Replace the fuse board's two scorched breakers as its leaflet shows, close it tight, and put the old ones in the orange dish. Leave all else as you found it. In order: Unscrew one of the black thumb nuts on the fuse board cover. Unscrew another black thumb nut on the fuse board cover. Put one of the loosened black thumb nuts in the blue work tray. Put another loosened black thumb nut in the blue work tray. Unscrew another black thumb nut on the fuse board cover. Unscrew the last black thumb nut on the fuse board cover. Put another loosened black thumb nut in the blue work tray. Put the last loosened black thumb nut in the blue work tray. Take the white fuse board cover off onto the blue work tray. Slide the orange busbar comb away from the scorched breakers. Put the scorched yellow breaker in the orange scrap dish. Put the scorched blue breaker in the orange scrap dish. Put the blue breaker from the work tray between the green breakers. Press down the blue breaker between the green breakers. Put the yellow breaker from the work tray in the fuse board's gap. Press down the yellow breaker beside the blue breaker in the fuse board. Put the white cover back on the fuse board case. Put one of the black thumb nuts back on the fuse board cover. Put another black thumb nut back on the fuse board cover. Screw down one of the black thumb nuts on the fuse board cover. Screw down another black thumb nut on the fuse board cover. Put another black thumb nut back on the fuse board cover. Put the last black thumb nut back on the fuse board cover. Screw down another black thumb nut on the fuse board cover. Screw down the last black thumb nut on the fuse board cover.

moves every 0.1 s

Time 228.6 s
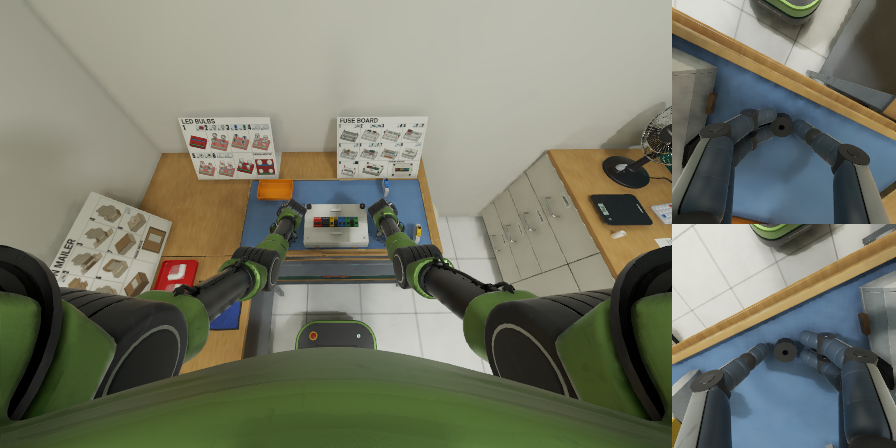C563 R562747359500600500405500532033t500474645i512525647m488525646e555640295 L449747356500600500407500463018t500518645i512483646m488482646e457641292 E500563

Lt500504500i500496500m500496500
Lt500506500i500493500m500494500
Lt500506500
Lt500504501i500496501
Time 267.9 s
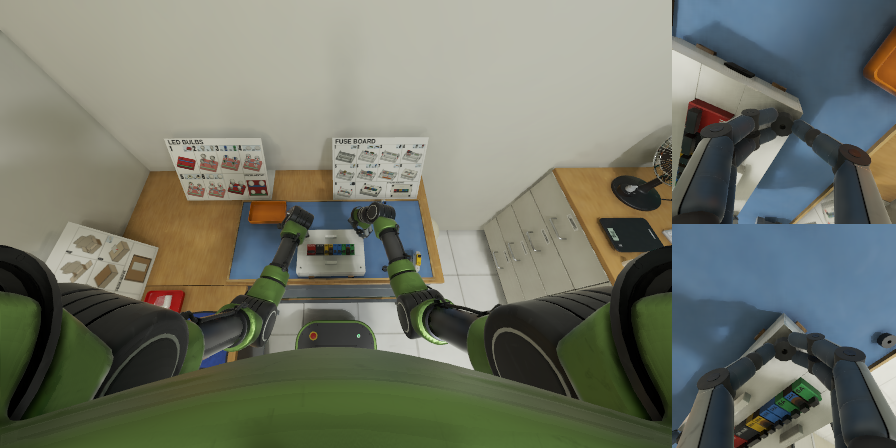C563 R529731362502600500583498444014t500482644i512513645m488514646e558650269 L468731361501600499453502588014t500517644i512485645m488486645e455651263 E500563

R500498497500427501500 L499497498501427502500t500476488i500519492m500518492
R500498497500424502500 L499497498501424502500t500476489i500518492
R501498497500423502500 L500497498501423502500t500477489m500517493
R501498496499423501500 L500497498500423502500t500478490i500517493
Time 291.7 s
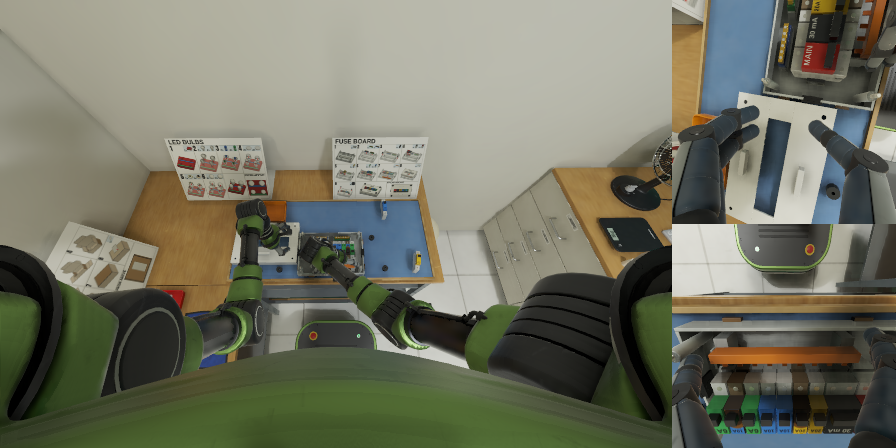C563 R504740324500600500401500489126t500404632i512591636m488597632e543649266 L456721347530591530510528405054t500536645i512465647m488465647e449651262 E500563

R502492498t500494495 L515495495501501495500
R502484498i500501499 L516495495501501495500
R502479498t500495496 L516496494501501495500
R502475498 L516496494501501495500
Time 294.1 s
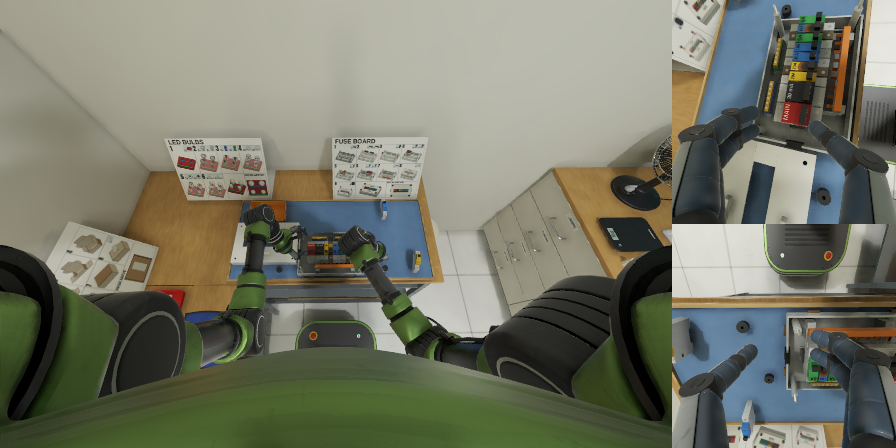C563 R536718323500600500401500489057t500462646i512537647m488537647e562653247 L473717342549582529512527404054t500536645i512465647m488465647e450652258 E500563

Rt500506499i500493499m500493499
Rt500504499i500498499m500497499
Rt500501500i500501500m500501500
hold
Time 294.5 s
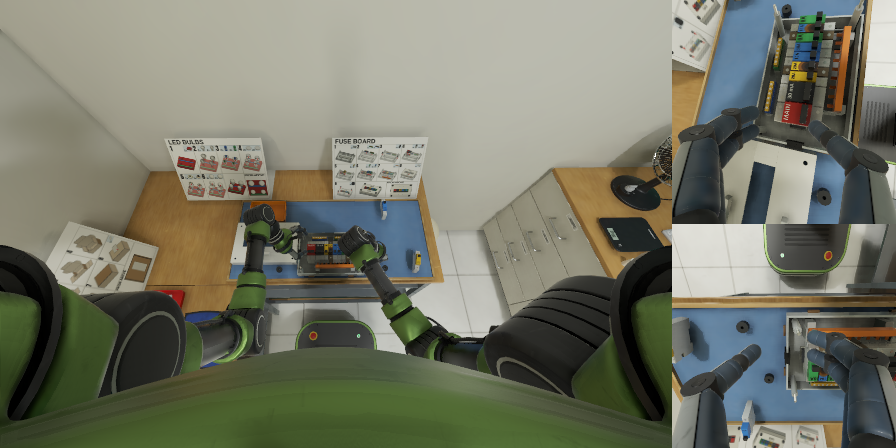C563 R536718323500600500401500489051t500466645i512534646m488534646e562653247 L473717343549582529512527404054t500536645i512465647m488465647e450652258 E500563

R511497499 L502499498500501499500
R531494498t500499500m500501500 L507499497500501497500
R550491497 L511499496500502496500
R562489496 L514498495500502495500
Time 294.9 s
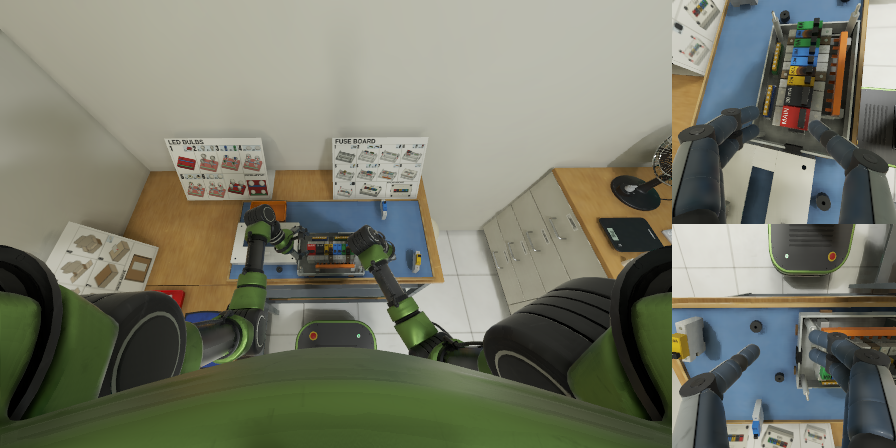C563 R545716323500600500401500489054t500464645i512535646m488535647e564653244 L475717342551581529511527404054t500536645i512465647m488465647e450652258 E500563

R567488495 L515498495499502495500
R569488495 L515498495499502495500
R569488495 L515499495499503494500
R569488496 L515499496499503494500
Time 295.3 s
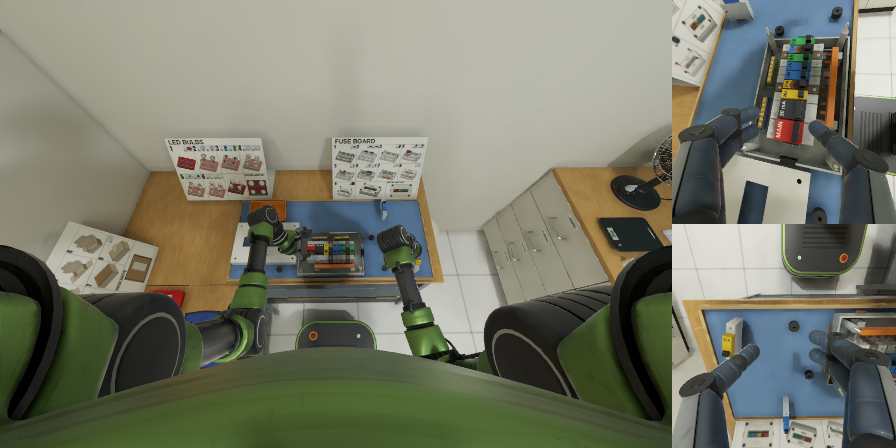C563 R566713322499600500401499489054t500464645i512535646m488535647e563652236 L479717341557578526510525404054t500536645i512465647m488465647e450652258 E500563

R564488496 L515500496499503494500
R556490496 L514500496499503495500
R542492496 L514500495499503495500
L515499495499503494500
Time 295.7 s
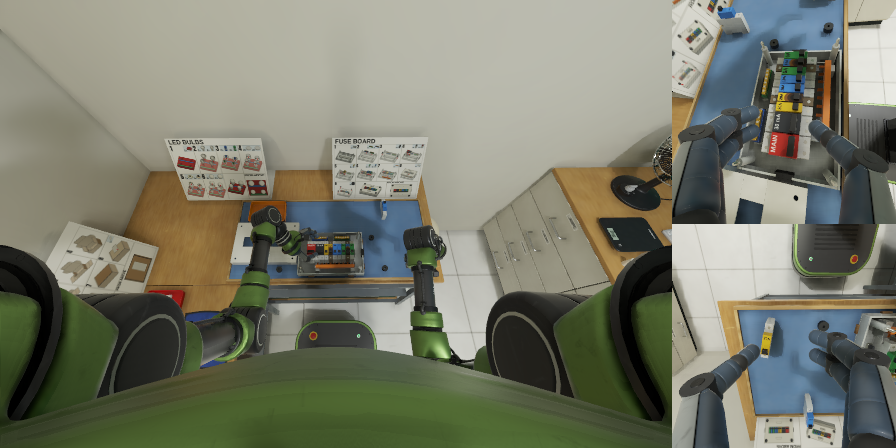C563 R583710322499600500401499489054t500464645i512535646m488535647e560652233 L484717340562575524509523403054t500536645i512465647m488465647e450652259 E500563

R512497498 L515500495499503494500
L515500495499503494500
L514500495499503495500
L514500495499504495500
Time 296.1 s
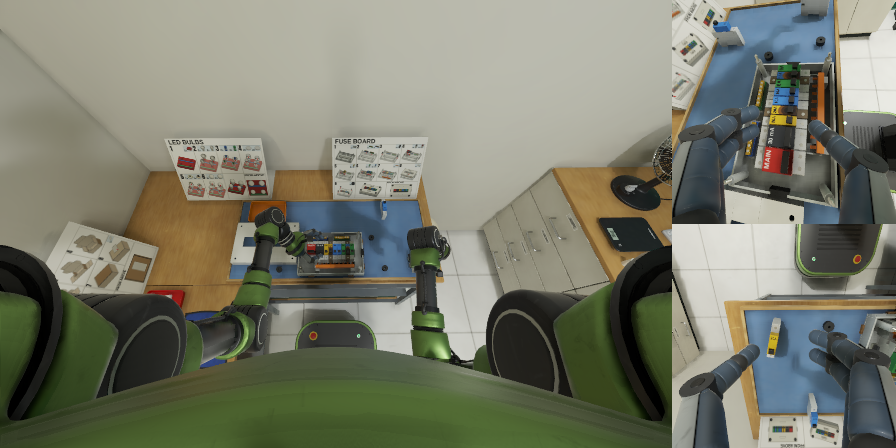C563 R584710321500600500401500489054t500464645i512535646m488535647e560652233 L489717338567571521507522403054t500536645i512465647m488465647e451652260 E500563

L514500495499504494500
L514501495499504494500
L514501495499503494500
L515501496499503495500
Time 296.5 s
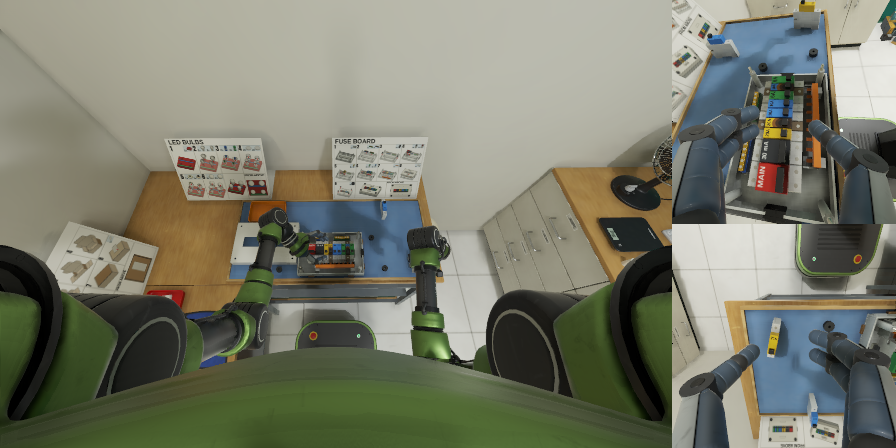C563 R584710321500600500401500489054t500464645i512535646m488535647e560652233 L493717337572567517504521402054t500536645i512465647m488465647e451652262 E500563

L515501496499503495500
L515501496498504495500
L514501495498504495500
L514501495498504495500
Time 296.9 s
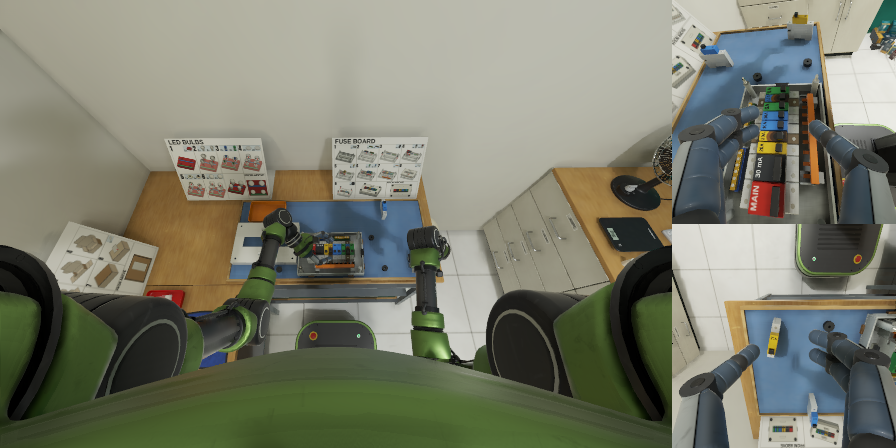C563 R584710321500600500401500489054t500464645i512535646m488535647e560652233 L498718336576564513501519402054t500536645i512465647m488465647e451651264 E500563

L513502495499503495500
L513502496499503495500
L512503495499503495500
L512502495499503495500
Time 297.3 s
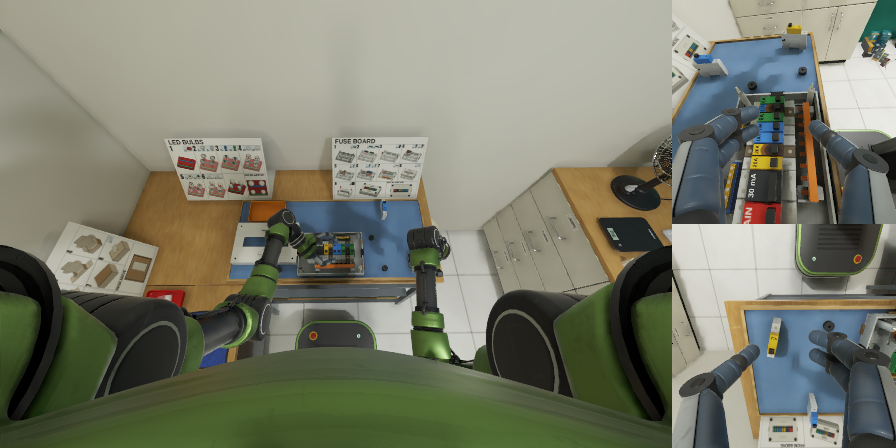C563 R584710321500600500401500489054t500464645i512535646m488535647e560652233 L502719335580560510499517402054t500536645i512465647m488465647e452651266 E500563

L512502495499503496500
L513502496499503496500
L512503496499503496500
L512503496499502496500
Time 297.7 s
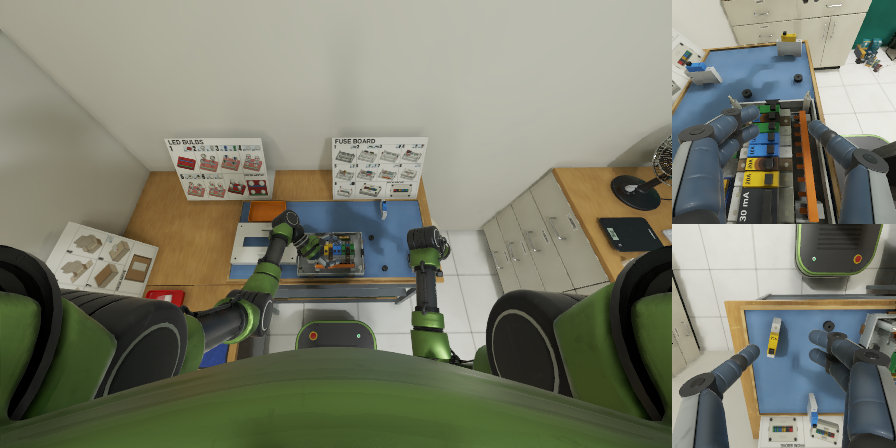C563 R584710321500600500401500489054t500464645i512535646m488535647e560652233 L506719334582556507497516401054t500536645i512465647m488465647e453650269 E500563

L510504496499502497500
L508504496499502498500
L506505496499502498500
L505505496
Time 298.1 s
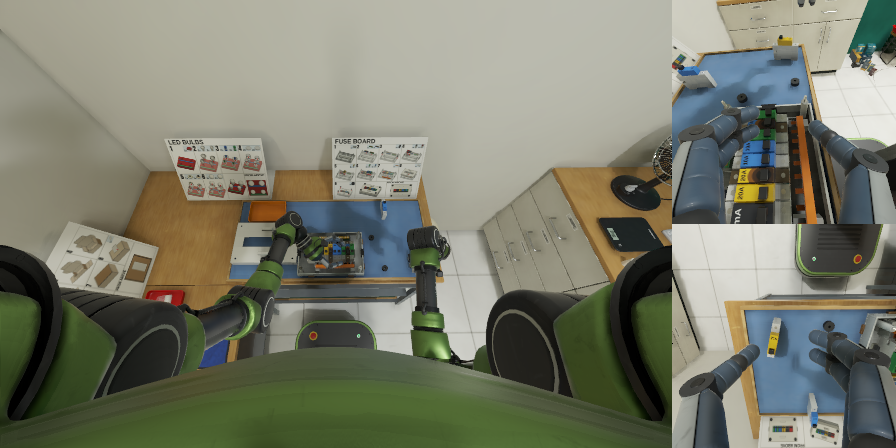C563 R584710321500600500401500489054t500464645i512535646m488535647e560652233 L509721333584554504495515401054t500536645i512465647m488465647e453650271 E500563

L505506496499502499500
L505506496
L505506497499502499500
L505505497
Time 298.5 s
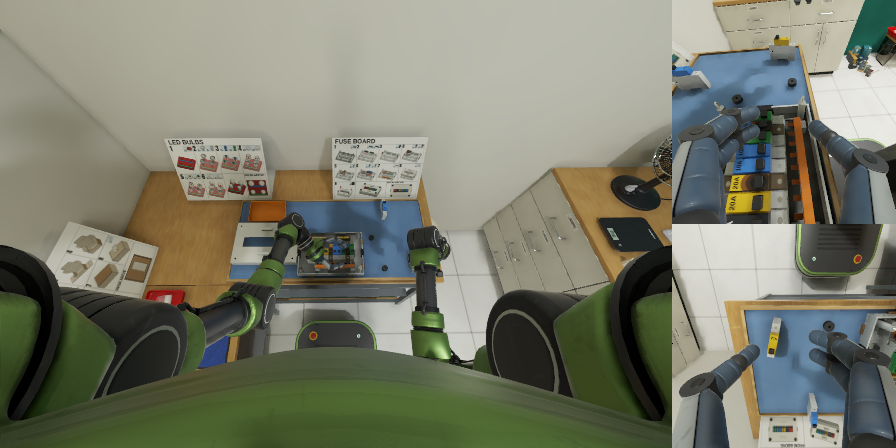C563 R584710321500600500401500489054t500464645i512535646m488535647e560652233 L511723332585553502494514401054t500536645i512465647m488465647e454649273 E500563

L504504497
L502503497499501500500
hold
hold
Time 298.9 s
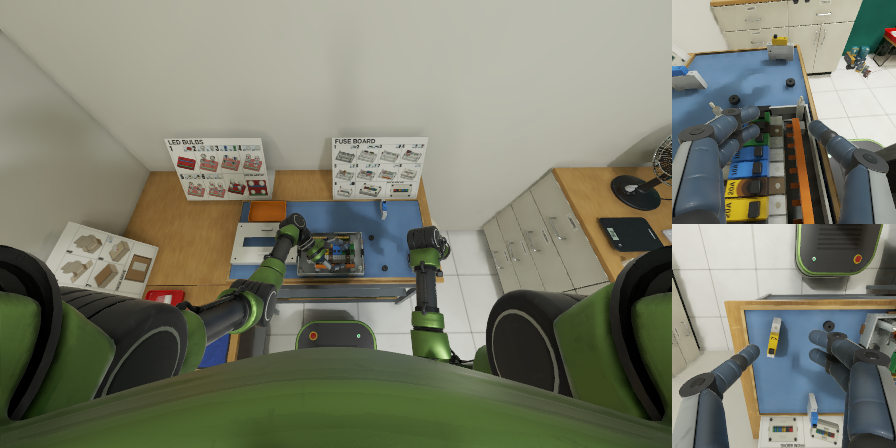C563 R584710321500600500401500489054t500464645i512535646m488535647e560652233 L511724332585553501493513401054t500536645i512465647m488465647e455649274 E500563

hold
L500499499
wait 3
R499500500
hold
hold
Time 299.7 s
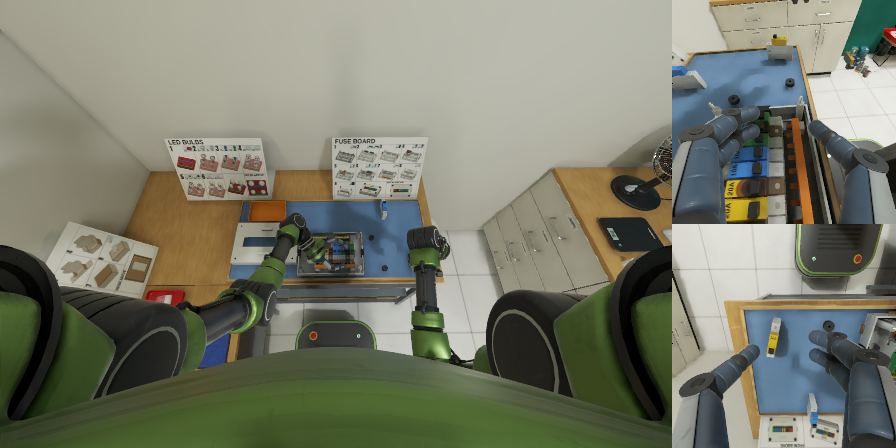C563 R584710322500600500401500489054t500464645i512535646m488535647e560652233 L511724331585553501493513401054t500536645i512465647m488465647e455649274 E500563

R499499499
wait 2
B502504500
B510513500
B520524500
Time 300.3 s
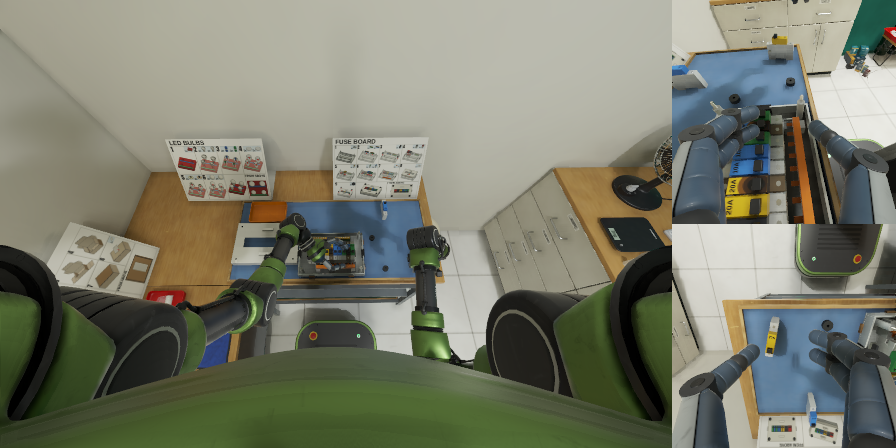C563 R583710322500600500401500489054t500464645i512535646m488535647e558652235 L510724332585553501493513401054t500536645i512465647m488465647e453649276 E500563

B526530500
B523527500
B514516500
hold
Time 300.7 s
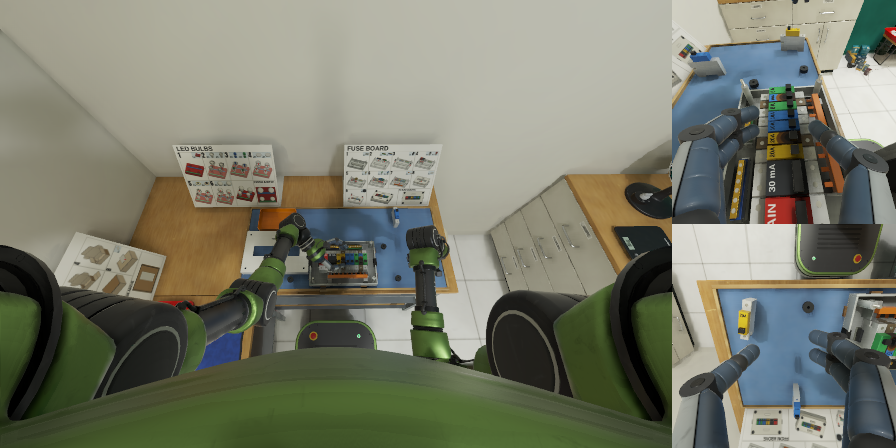C563 R586709320501600499401501489054t500464645i512535646m488535647e563651230 L513724330585552500493513401054t500536645i512465647m488465647e458648272 E500563

hold
R509500491
hold
hold
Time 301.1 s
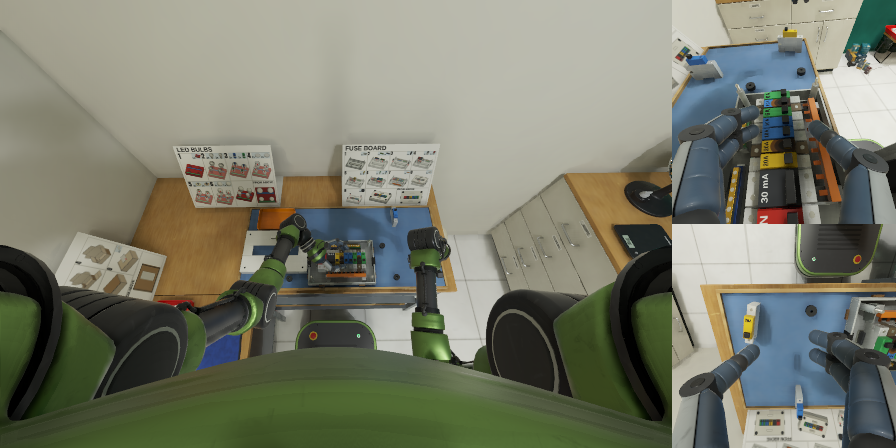C563 R583710322499600501401499489054t500464645i512535646m488535647e557652235 L510723332584554501492514401054t500536645i512465647m488465647e452649276 E500563

hold
hold
hold
hold
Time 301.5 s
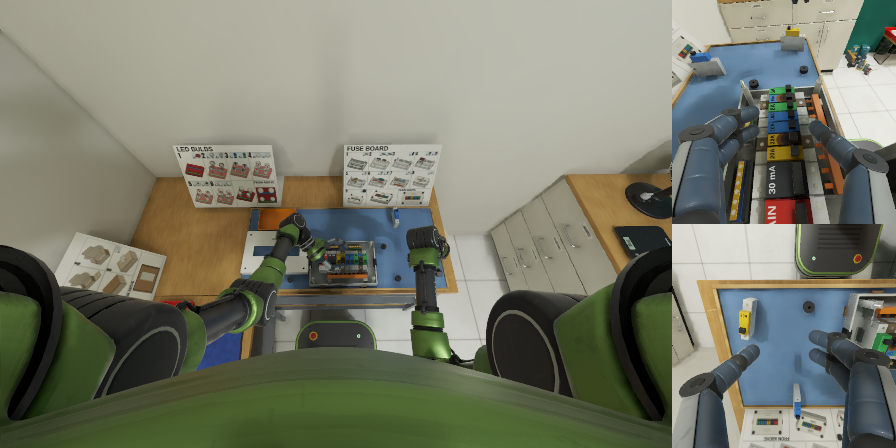C563 R585710321500600500401500489054t500464645i512535646m488535647e561651232 L512724331585553501493513401054t500536645i512465647m488465647e456648273 E500563

hold
hold
hold
hold
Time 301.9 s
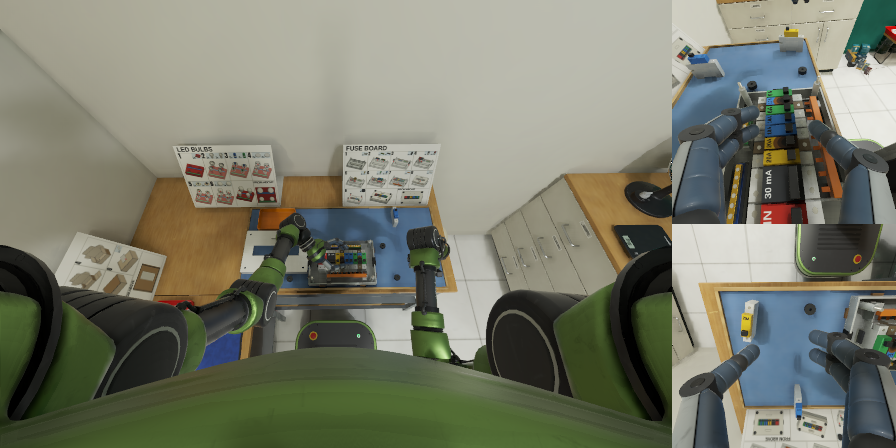C563 R584710322500600500401500489054t500464645i512535646m488535647e559652234 L511724332585553501493513401054t500536645i512465647m488465647e454649275 E500563

hold
hold
L500499498
hold
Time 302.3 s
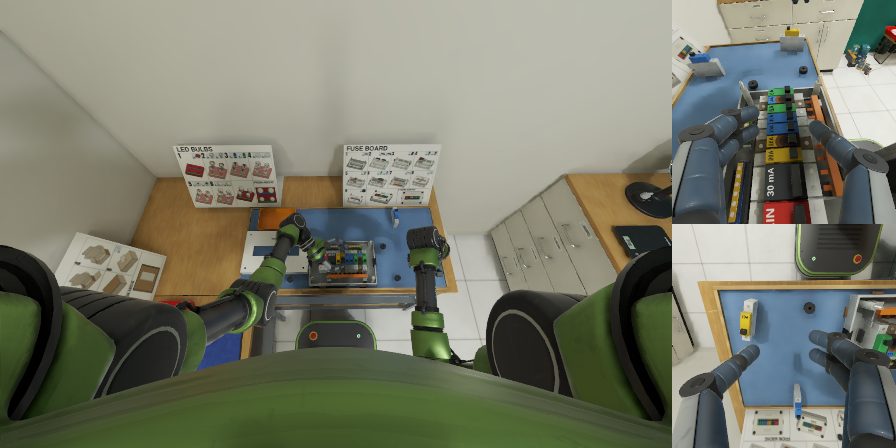C563 R584710321500600500401500489054t500464645i512535646m488535647e560652233 L512724331585553501493513401054t500536645i512465647m488465647e455649274 E500563

hold
hold
L499510499
L499519499
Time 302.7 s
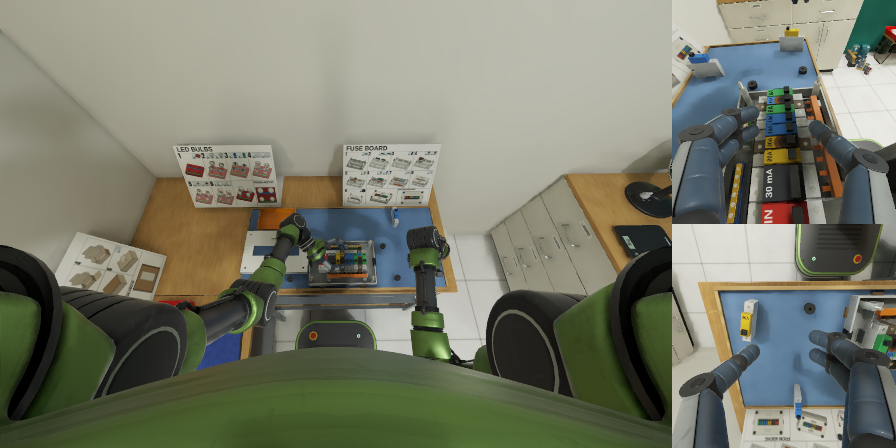C563 R584710322500600500401500489054t500464645i512535646m488535647e560652233 L511724331585553501492513401054t500536645i512465647m488465647e455648275 E500563

L499524498
L499522498
L499516498
hold
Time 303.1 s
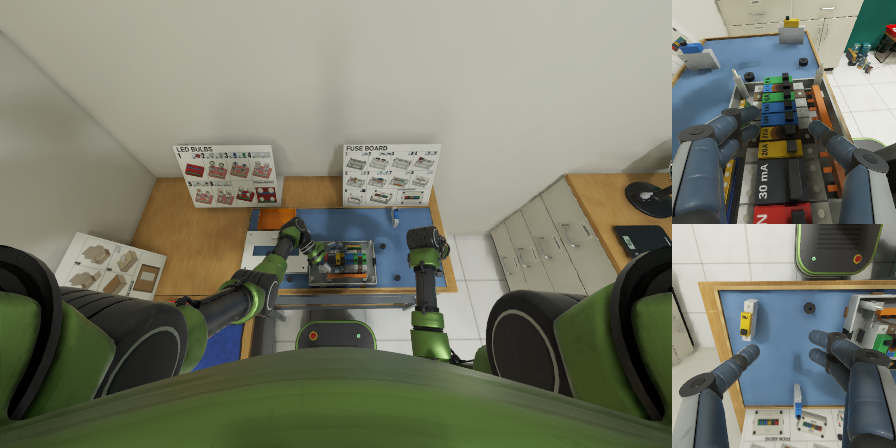C563 R584710321500600500401500489054t500464645i512535646m488535647e560652233 L511731331585553501493513401054t500536645i512465647m488465647e455646280 E500563

hold
Lt500496500i500504500m500504500
Li500503500m500503500
Lt500488498i500509499m500509499
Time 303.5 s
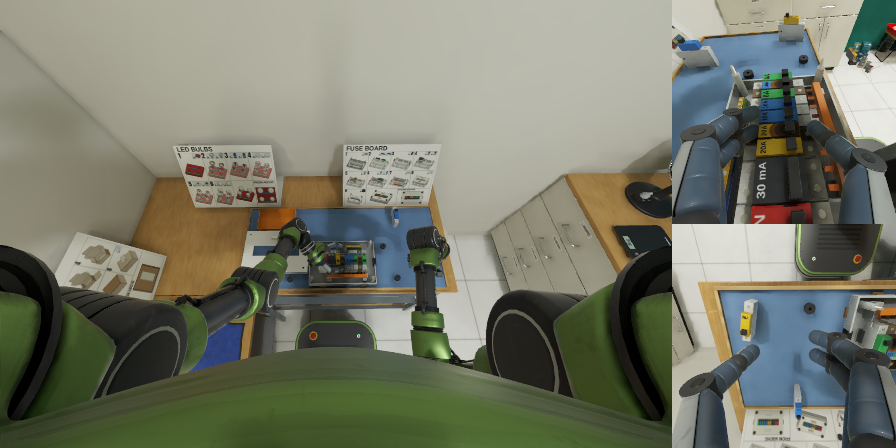C563 R584710321500600500401500489054t500464645i512535646m488535647e560652233 L511732331585553501493513401050t500534645i512467647m488466647e456646281 E500563

Lt500475492i500520495m500521495
Lt500463482i500530489m500532489
Lt500468483i500525490m500533488
Lt500468485i500517494m500538487
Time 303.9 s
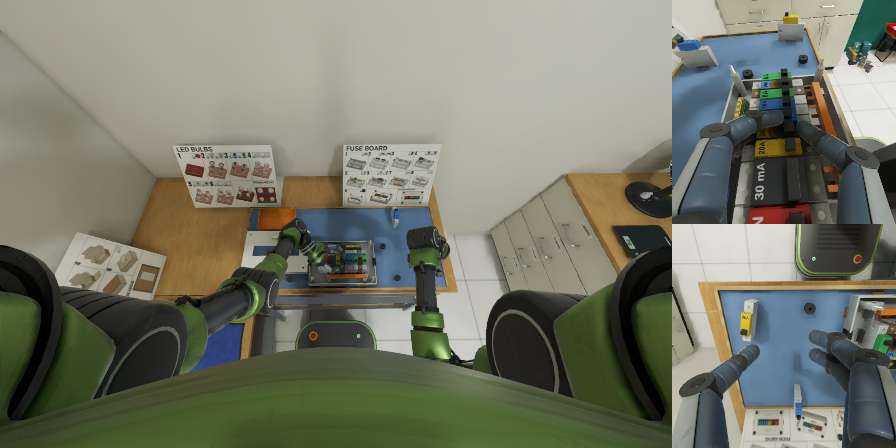C563 R584710321500600500401500489054t500464645i512535646m488535647e560652233 L511733331585553501493513401023t500521642i512494638m488467646e455646281 E500563

L499497501t500474489i500503501m500535490
L499495501500500500500t500478491i500498503m500531491
L499492501t500482494i500494504m500528493
L500489500t500486496i500491504m500524494
